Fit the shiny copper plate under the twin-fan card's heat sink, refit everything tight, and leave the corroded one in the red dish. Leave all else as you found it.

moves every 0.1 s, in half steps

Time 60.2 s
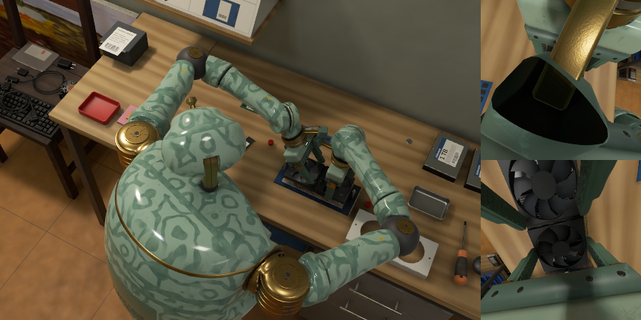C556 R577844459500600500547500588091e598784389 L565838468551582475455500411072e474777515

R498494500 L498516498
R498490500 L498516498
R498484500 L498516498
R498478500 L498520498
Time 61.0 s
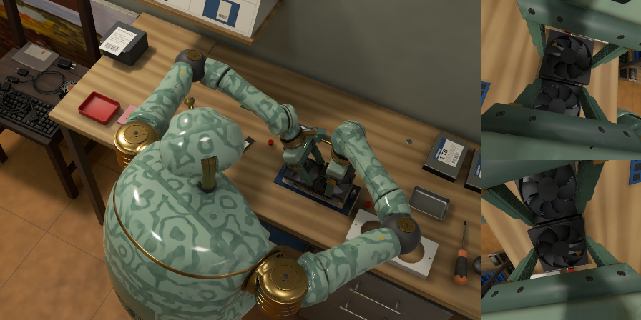C556 R577839459500600500547500588091e598781389 L565839468553581474454501411072e474779515

R504492502
hold
hold
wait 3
R504500502
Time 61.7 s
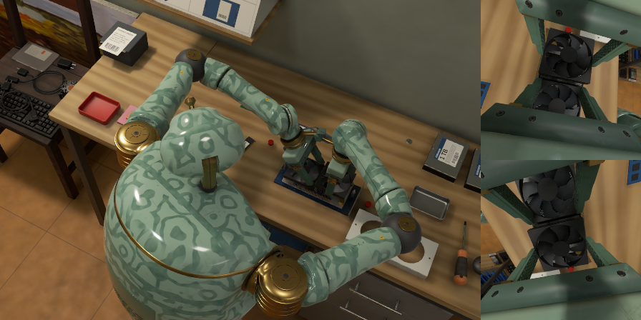C556 R577838459500600500547500588091e598781389 L565839468553581474454501411072e474779515

hold
R504502502
hold
hold
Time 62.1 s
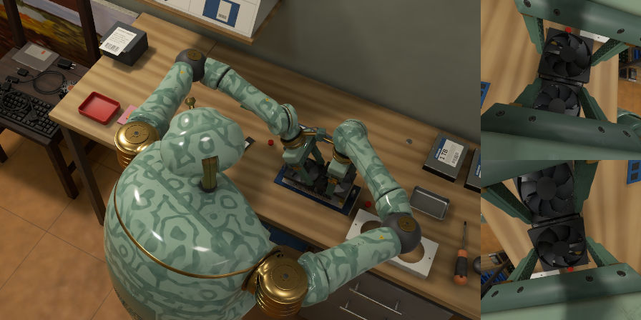C556 R578838459500600500547500588091e598781389 L565839468553581474454501411072e474779515

R514478500 L500516498500498504533
R532460501 L498506500502498506500
R564468500 L496498502506500510500
R594490499 L498488506507500516500
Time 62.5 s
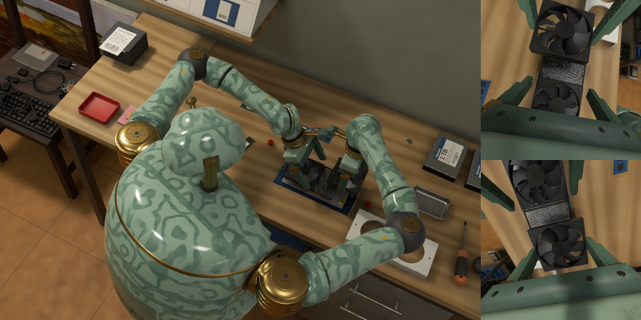C556 R588833459500600500547500588091e599778388 L564839468548584476455500411105e475778514

R604498498 L490484506511500522500
R606500496 L486488506513500524500
R604506498 L484496507513500524500
R598518499 L486500508513500524500
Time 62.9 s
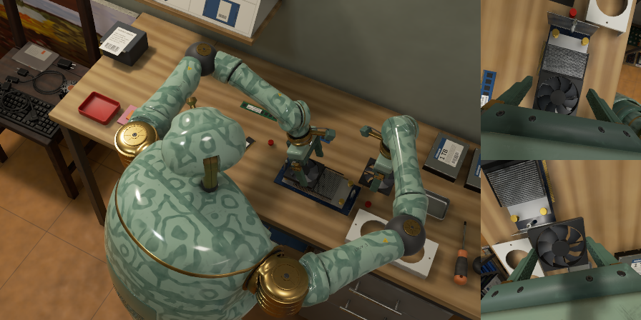C556 R610833459499600500547501588091e599779387 L561837470533593483455500411105e481770512

R568542500 L486498508515500527500
R534564499 L486498508515500527500
R512574498 L484498507513500526500
R502572500 L486498508513500524500
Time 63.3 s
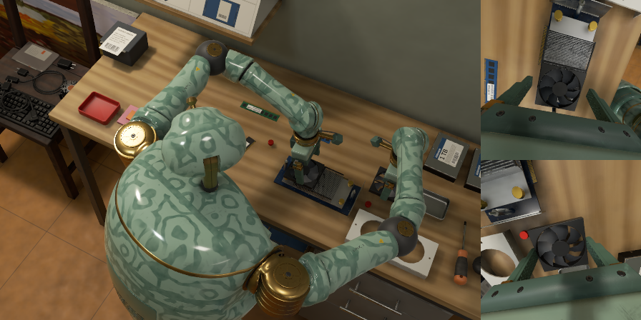C556 R618847459500600500547500588091e597786390 L558837471514599493455500411105e488764507

R498556500 L486498508515500525500
R498536500 L486496506513500522500
R498516500 L490496504508500514500
hold
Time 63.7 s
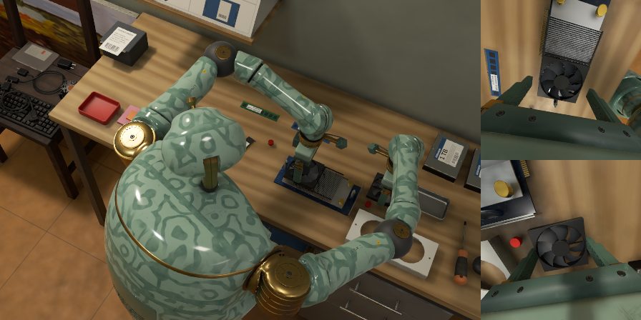C556 R617853459500600500547500588091e596791390 L556836472500600500455500411105e494760502

hold
R500502500
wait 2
R500502498500500500514
hold
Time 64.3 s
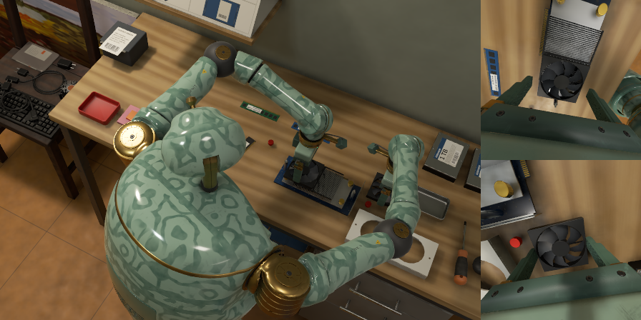C556 R618853459500600500547500588105e596791391 L556836472500600500455500411105e494760502

hold
hold
R498494500
R498470500 L500504498
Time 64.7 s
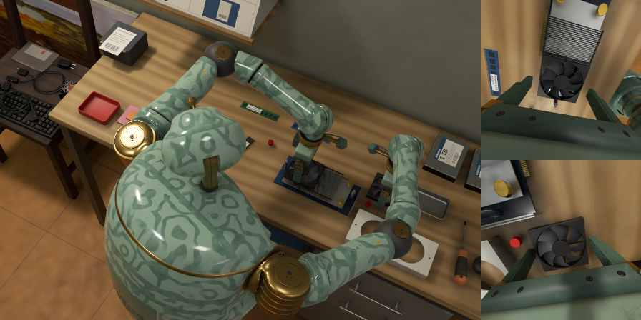C556 R617853459500600500547500588105e596791390 L556836472500600500455500411105e494760502

R498444500 L500508498
R496430500 L500510498
R488426500502500504500 L500510498500502500500
R458438503508500514500 L500510498
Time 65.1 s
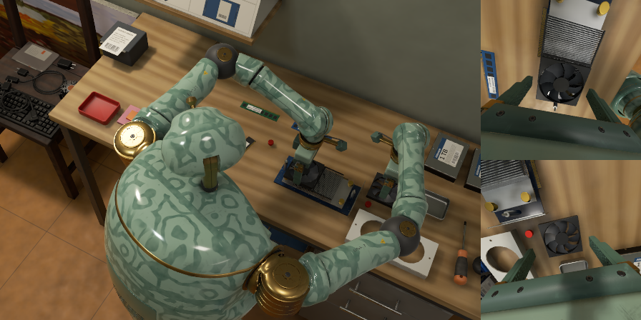C556 R615838460498600502547500588105e598784389 L557839472500600500454500411105e495761502

R424456507513500524500e515484473 L500508498
R402476509517500531500 L498508500
R392492510519500535500 L498508500
R388498512521500539500 L500508498
